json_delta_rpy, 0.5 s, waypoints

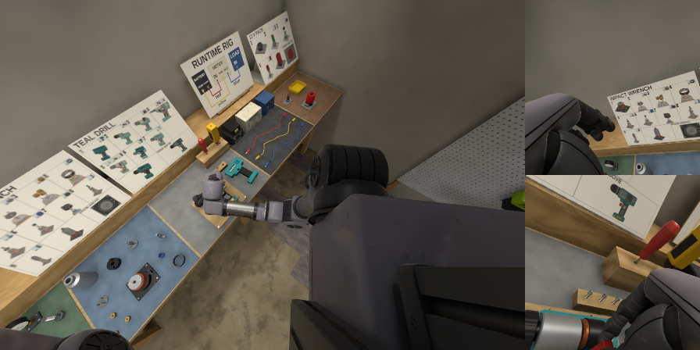R 445 -381 927, -1 0 -100, 50 -86 0, 0, tips 15 38 124, 21 54 126, 5 45 63, -12 43 56, -28 40 51. L 621 -50 1498, 0 0 -100, -100 0 0, 96, tips 15 12 123, 26 -105 124, 5 -106 125, -16 -106 122, -40 -102 103. Base. Head -83 62. Camera 168 -63 1723, 6 -46 -89, -99 -12 0

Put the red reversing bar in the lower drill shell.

{"right": {"position": {"x": 1.7, "y": 1.0, "z": -7.8}, "rotation": {"roll": -2.2, "pitch": -1.1, "yaw": -1.8}, "thumb": {"thumb_x": 5.2, "thumb_y": 17.1, "thumb_z": -6.1}, "index": {"index_x": -1.0, "index_y": -18.4, "index_z": -8.2}, "middle": {"middle_x": 0.0, "middle_y": -0.8, "middle_z": 0.6}, "ring": {"ring_x": 0.2, "ring_y": -0.7, "ring_z": 0.0}, "little": {"little_x": 0.4, "little_y": -0.7, "little_z": 0.7}}, "left": {"position": {"x": 0.2, "y": 0.6, "z": 0.0}}, "base": {"forward": -0.1, "left": -0.4, "turn_left": 0.0}}
